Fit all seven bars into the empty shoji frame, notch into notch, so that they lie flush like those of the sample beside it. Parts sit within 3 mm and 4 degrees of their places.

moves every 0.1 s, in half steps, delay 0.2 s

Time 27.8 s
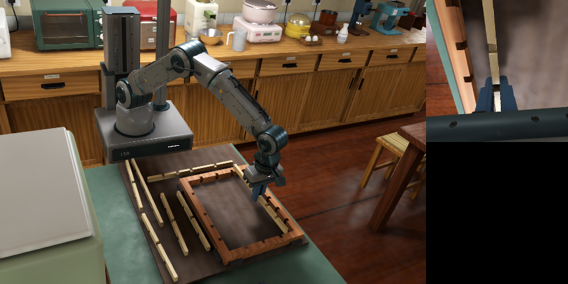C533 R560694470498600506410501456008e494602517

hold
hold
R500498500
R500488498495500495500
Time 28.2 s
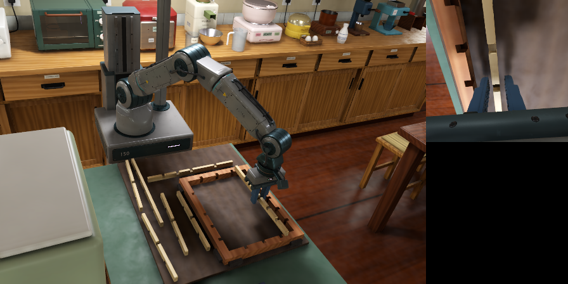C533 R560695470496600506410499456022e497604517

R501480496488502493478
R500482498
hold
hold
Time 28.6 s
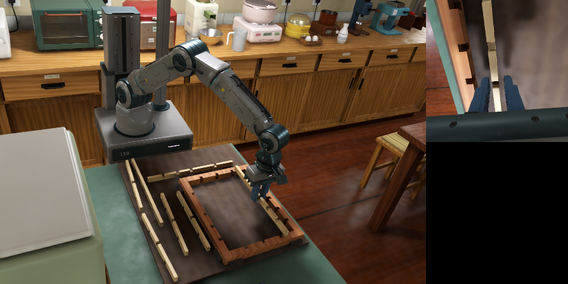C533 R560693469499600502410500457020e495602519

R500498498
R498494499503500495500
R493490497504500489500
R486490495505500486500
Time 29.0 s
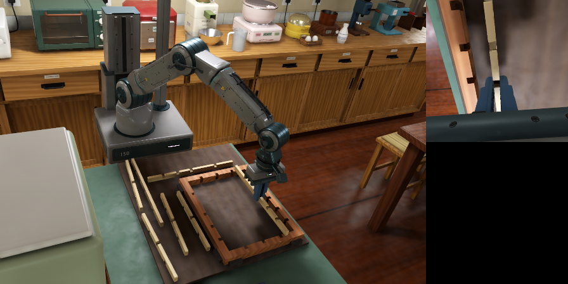C533 R560692469500600501410500457008e495601520

R484492493505500488500
R489498496504500493500
R496500499
hold
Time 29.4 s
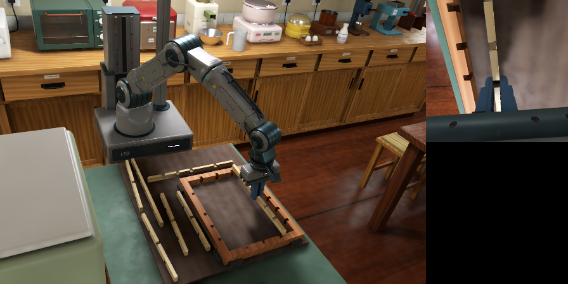C533 R557690468508600504410509457008e490598518

hold
R498510500
R498518500
R498516499
R499506494
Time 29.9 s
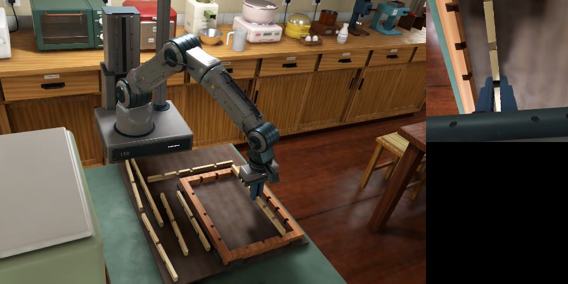C533 R557691468509599504410510457008e489598518

R495506495
R493506496499500502500
R496510499495500512500
R500512502492500518500
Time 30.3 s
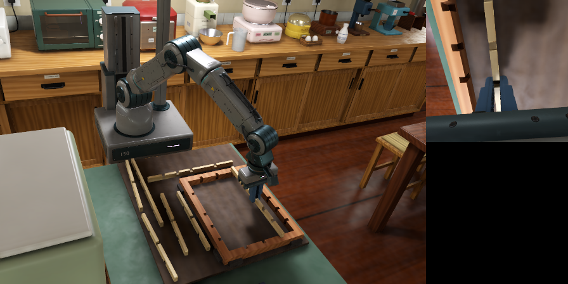C533 R557693468509599505410510457008e489599517

R502516501493500516500
R502516500
R500514500
R500512500
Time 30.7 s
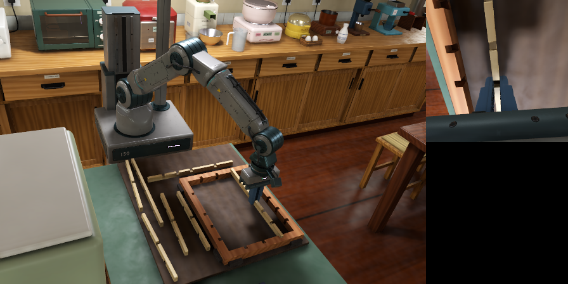C533 R557695468500600501410500457008e494601518

R500506500
hold
hold
R500502500500500500514
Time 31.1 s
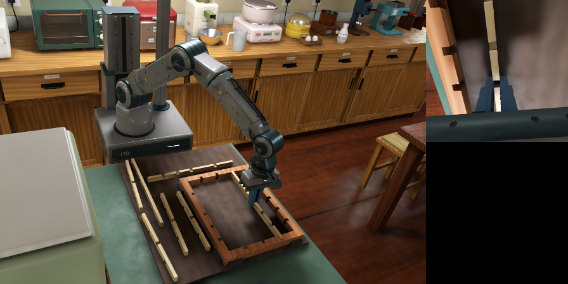C533 R557697468499600500410499457008e495602518

R500496500
R500474500
R497452503500502500500
R486450510500512500500
R472460519500526500500
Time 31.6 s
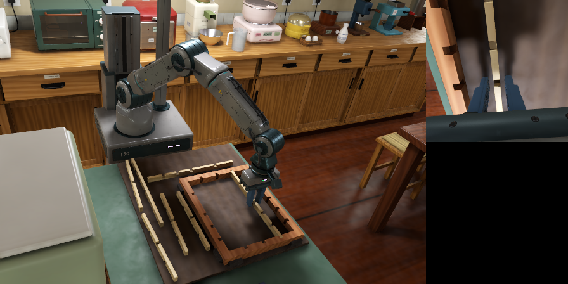C533 R557695468499600500410499457022e494601519

R454476531500540500500
R442490540500552498500
R432498545502560500500
R427500548502564500500
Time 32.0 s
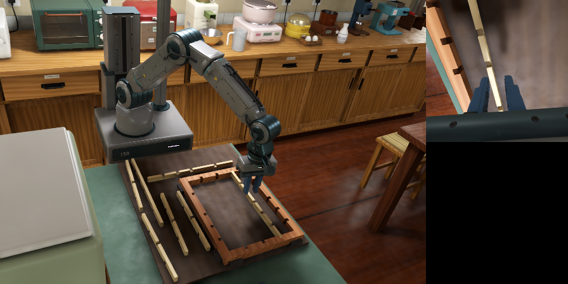C533 R551687472499600500404499473022e490593524

R428500550500566500500
R428500550500566500500
R428498550500566500500
R425500548500566500500
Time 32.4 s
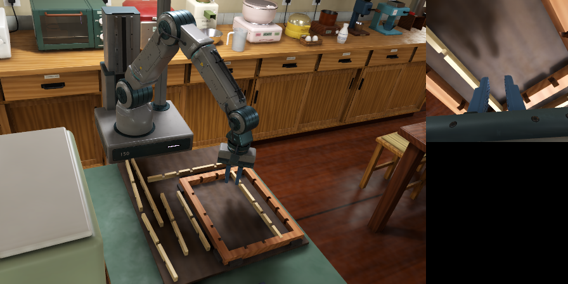C533 R536687481500600500402500518022e482583534

R428500550500564500500
R427500548502564500500
R433506547502560500500
R438512541500556502500
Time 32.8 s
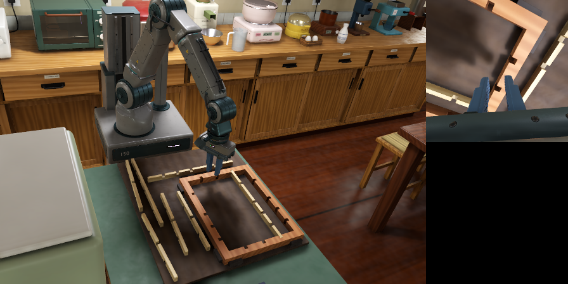C533 R521687491500600500421500561022e473576544

R452514534500544502500
R464512523500530502500
R480508513500516502500
hold
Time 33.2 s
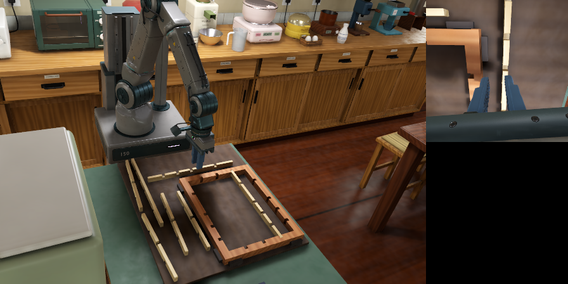C533 R509688499500600500448500585022e466572551

hold
hold
R501514498
R501528498
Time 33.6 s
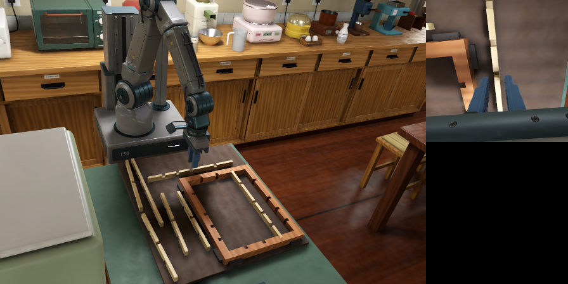C533 R506690502499600500457500590022e465571552

R500534500
R500528500
R500522500
R500518500500500498478
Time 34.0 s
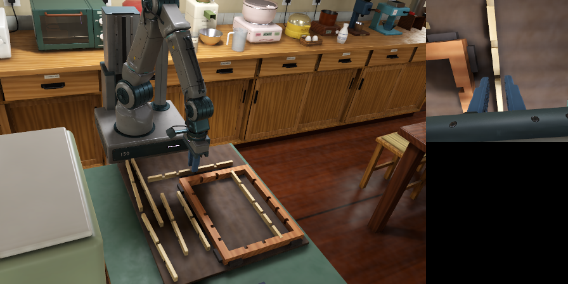C533 R506694501499600500457499590022e468573550

hold
hold
hold
R500496500
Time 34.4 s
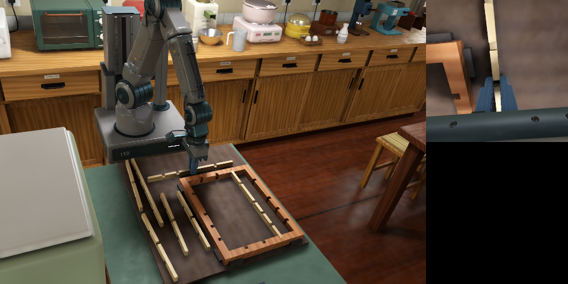C533 R506698501500600500457500590009e470574548

R500474500
R501450498500498500500
R505444488500488500500
R512456474500476502500
R522476456500460502500
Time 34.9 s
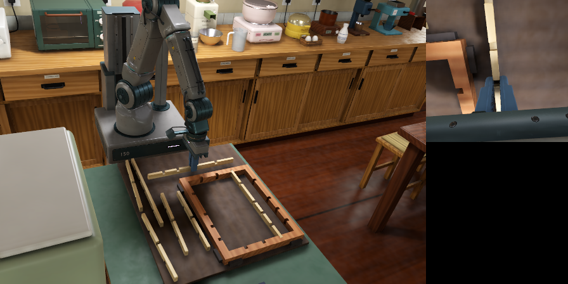C533 R506694501500600500457500590008e467572551

R528492444500448500500
R532500437500438500500
R533500433500436500500
R533500433500434500500
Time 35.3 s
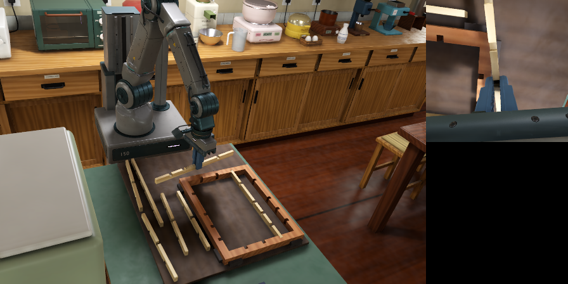C533 R510687493499600500434499575008e468573548

R533500433500434500500
R533498433497434497500
R535500432499436494500
R535500432498436492500
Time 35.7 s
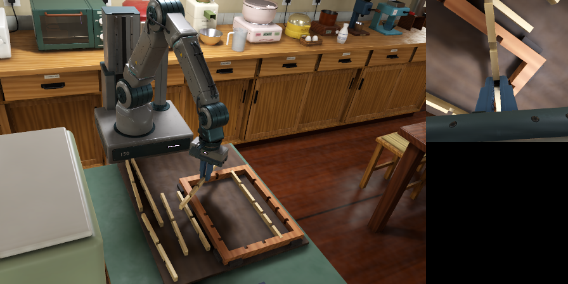C533 R518687479499600500407499537008e474578537

R536502434500436492500
R535506438500438492500
R532514443501444494500
R525518457501456494500
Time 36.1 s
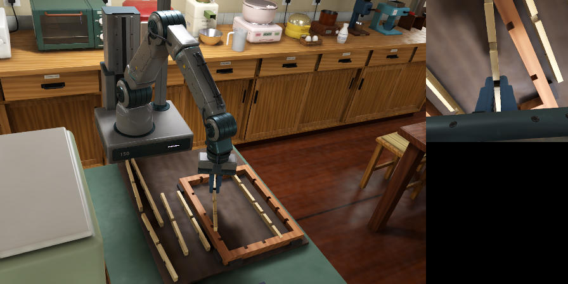C533 R524687467503600500400503497008e476585526

R518516471503468493500
R508508484501484496500
hold
hold
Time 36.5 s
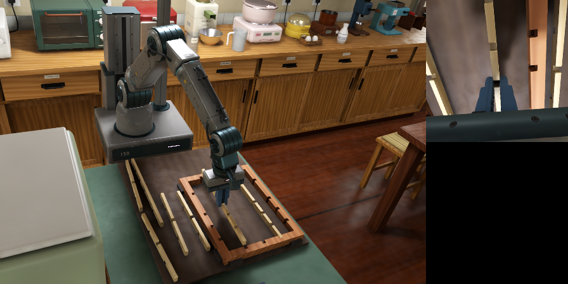C533 R531690456508600504409509459008e477592516

hold
R499504502
R499508504500498500500
R500510502
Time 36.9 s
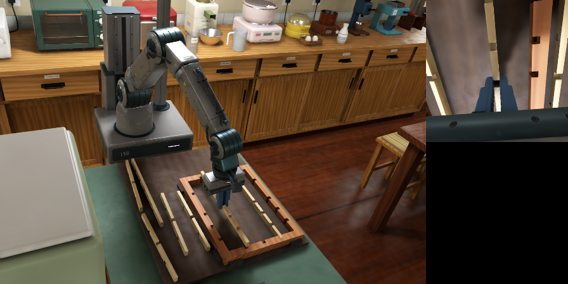C533 R531690455509600504410510457008e477593515

R500510500500500500500
R499506496
R499506494
R494506493
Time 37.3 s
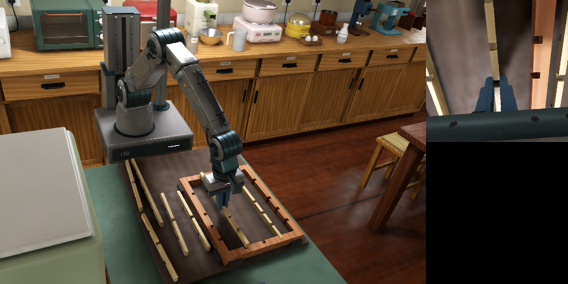C533 R531692456509600505410510456008e477593515

R493506496
R496510499496500511500
R500512502492500518500
R500516502492500516500
